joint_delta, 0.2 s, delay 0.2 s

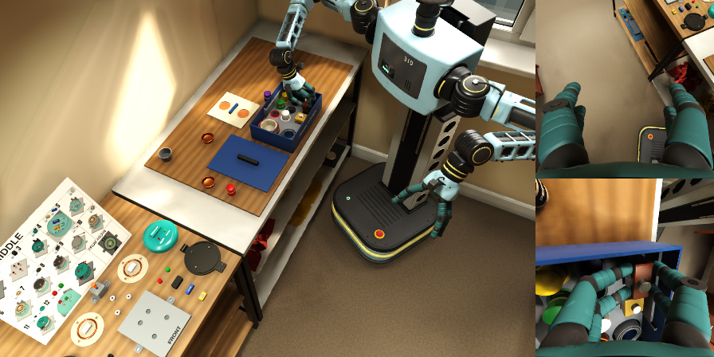R joints 75 90 -102 123 -82 71 87, 284 -306 67, -24 28 -93, -46 81 37, 22, tips 19 3 125, 19 41 131, -19 40 131, -19 2 125. L joints 84 114 -68 136 -94 67 -60, 403 417 312, 61 5 -79, 9 -100 0, 112, tips 19 66 131, 19 -66 131, -19 -66 131, -19 66 131. Torso joints 718. Base. Camera 967 735 1316, -24 -52 -82, -85 51 -7

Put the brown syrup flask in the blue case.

R496494498495497494498485t500506497i500492500m500493500r500504498
